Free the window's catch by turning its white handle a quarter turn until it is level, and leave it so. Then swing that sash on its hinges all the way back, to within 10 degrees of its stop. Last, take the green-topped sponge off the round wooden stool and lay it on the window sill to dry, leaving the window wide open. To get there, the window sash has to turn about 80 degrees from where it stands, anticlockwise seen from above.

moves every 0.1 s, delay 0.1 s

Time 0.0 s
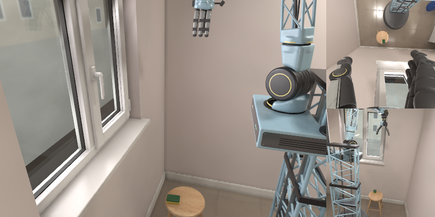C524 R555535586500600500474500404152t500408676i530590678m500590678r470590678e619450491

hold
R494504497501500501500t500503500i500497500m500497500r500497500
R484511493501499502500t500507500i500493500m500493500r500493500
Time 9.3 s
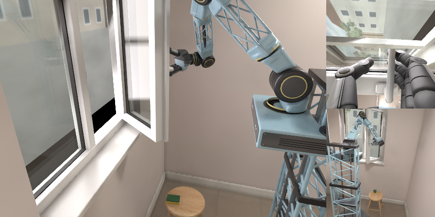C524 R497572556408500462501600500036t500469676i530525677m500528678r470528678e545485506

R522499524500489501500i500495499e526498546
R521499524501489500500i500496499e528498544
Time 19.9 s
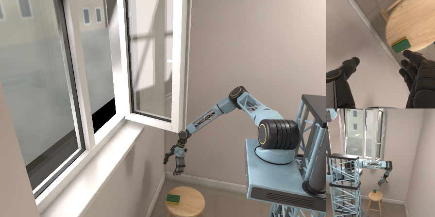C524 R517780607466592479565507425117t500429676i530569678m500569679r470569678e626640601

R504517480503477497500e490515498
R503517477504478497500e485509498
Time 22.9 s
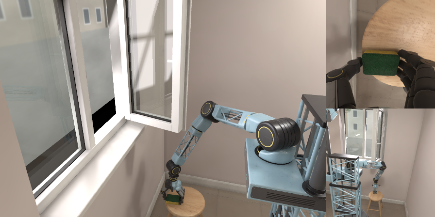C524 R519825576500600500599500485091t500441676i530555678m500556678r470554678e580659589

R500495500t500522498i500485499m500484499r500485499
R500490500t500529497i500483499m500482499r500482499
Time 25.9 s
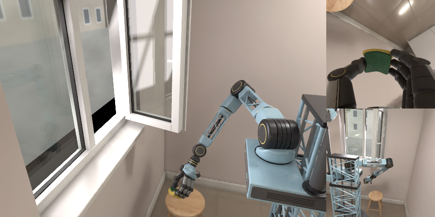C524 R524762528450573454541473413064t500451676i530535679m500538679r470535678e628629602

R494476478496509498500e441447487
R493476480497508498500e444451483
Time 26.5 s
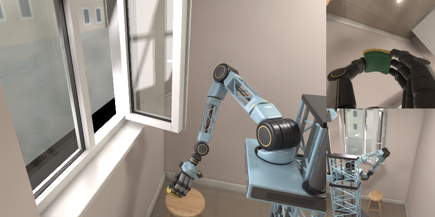C524 R520747515445573459521464409064t500451676i530535679m500538679r470535678e596600593

R480458476498515493500
R479457479499514493500
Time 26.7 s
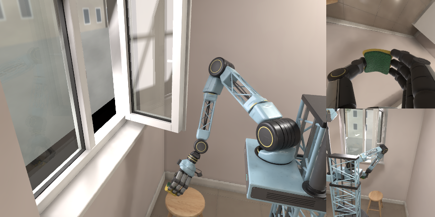C524 R516739510444574463509461408064t500451676i530535679m500538679r470535678e587589586

R477457482500513493500
R476458486502510493500e476440444
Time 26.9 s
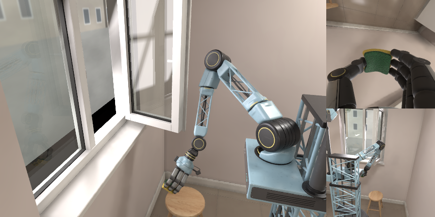C524 R512730506445577468498461408064t500451676i530535679m500538679r470535678e578576576

R474460490504508493500e482443442
R474462493504506493500e489446440
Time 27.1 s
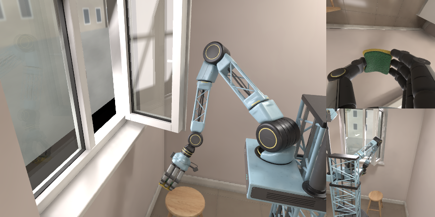C524 R507722504447580473490463408064t500451676i530535679m500538679r470535678e573564564

R472461495505505493500e493448437
R470460498506503493500e498451435
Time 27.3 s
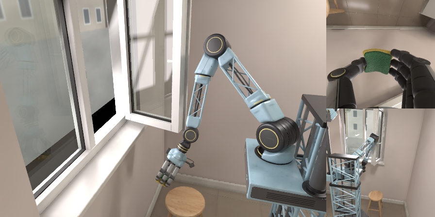C524 R502714502450584478484466407064t500451676i530535679m500538679r470535678e571553552

R468459500507502492500e500456434
R467460504507501491500
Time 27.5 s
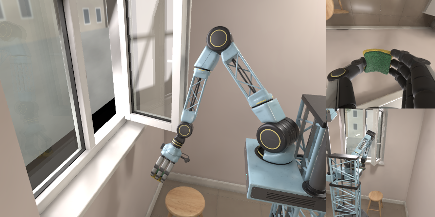C524 R496706502454587483480471406064t500451676i530535679m500538679r470535678e570543539

R464459506507501491500
R460458510507501490500e499479450
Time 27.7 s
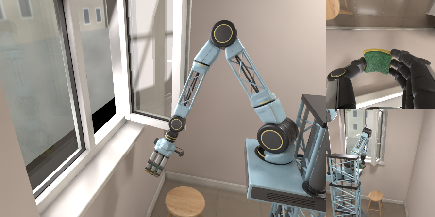C524 R489698503459591487478477405064t500451676i530535679m500538679r470535678e570535527

R455456514507501488500e495488461
R451456521507501486500e487498474
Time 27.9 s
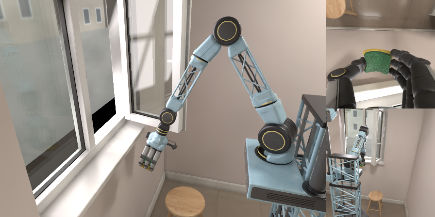C524 R481689505466594492476483404064t500451676i530535679m500538679r470535678e571530516

R447458525505500485500e478508485
R446465527504500485500e469518496
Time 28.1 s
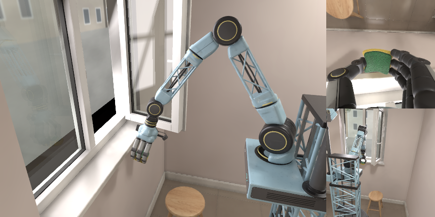C524 R471680509475597496474489404064t500451676i530535679m500538679r470535678e569529511

R447474528503500487500
R450481528503500488500
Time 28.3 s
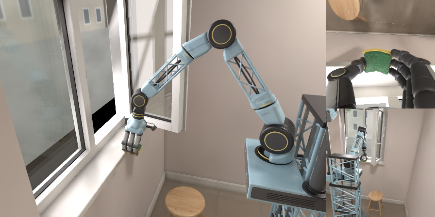C524 R460673514486599498473494404064t500451676i530535679m500538679r470535678e563532510

R454490528502500490500
R458499525501500492500
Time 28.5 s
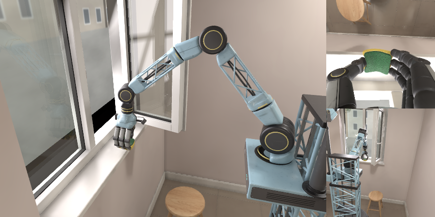C524 R450669520494600500473498404064t500451676i530535679m500538679r470535678e555538511

R465509520
R474514515501500498500
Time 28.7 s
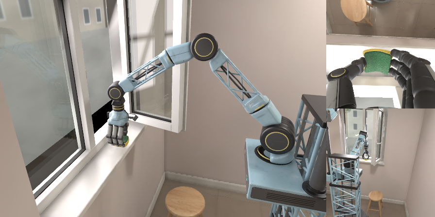C524 R442669525499600500473499404064t500451676i530535679m500538679r470535678e547546513

R486517508
R496519503
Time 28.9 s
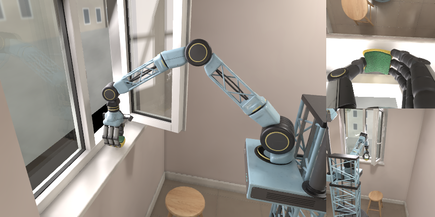C524 R437672527501600500473500404064t500451676i530535679m500538679r470535678e542552515

R500517500
R501514500
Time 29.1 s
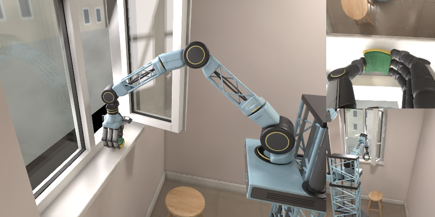C524 R437676528501600500473500404064t500451676i530535679m500538679r470535678e539555515

R500509500
R501506500
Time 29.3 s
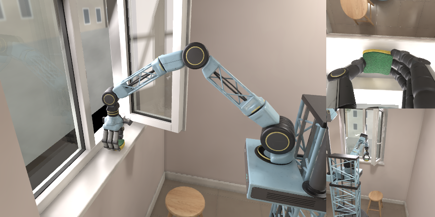C524 R437678528500600500473500404064t500450676i530535679m500538679r470535678e539556515

R501503500
hold
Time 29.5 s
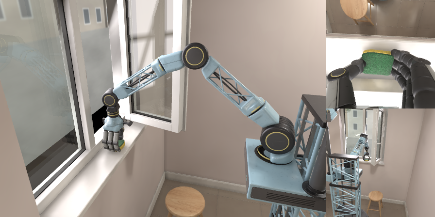C524 R437679528500600501473501404065t500450676i530536679m500538679r470536678e538556516

hold
hold
Rt500505499i500499499m500497499r500498499
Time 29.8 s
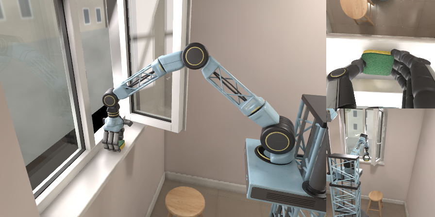C524 R437679528500600501473501404065t500450676i530536679m500538679r470536678e538556516

Rt500500499i500506500m500504500r500505500
Rt500492500i500518500m500515500r500517500
Rt500488500i500523500m500521499r500523500
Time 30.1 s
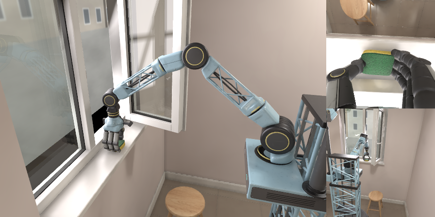C524 R437679528500600501473501404068t500449676i530538679m500540679r470538678e538556516

Rt500489500i500521499m500518499r500521499
Rt500491500i500512499m500514499r500514499
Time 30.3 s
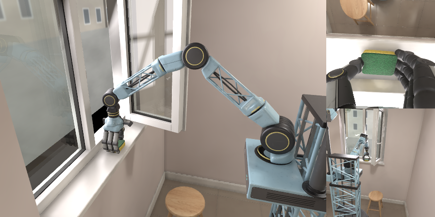C524 R437679528500600501473501404086t500443676i530551679m500552679r470551679e538556516

Rt500496499i500504499m500505499r500505499
Rt500499500m500500499r500501500
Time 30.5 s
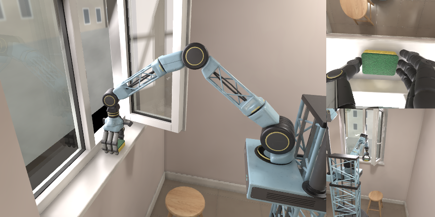C524 R437679528500600500473500404102t500437676i530561678m500562678r470562678e538556516

R500498500t500499500i500501500m500499500
R500494500t500496500i500505500m500504500r500503500
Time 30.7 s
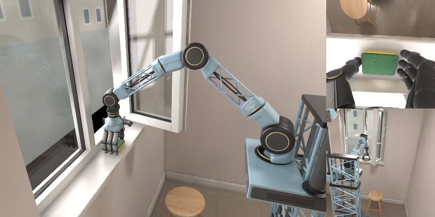C524 R437679528500600500473500404103t500436676i530562678m500562678r470563678e538556516

R500488500t500492500i500508500m500508500r500507500
R502478499t500490500i500510500m500510500r500510500
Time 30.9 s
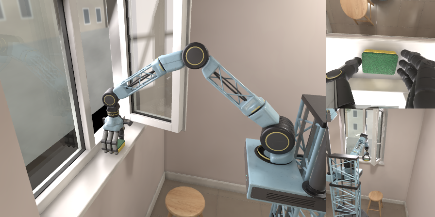C524 R437678528500600501473500404107t500434676i530564678m500564678r470564678e539556516

R505469498t500492500i500508500r500508500
R513462496
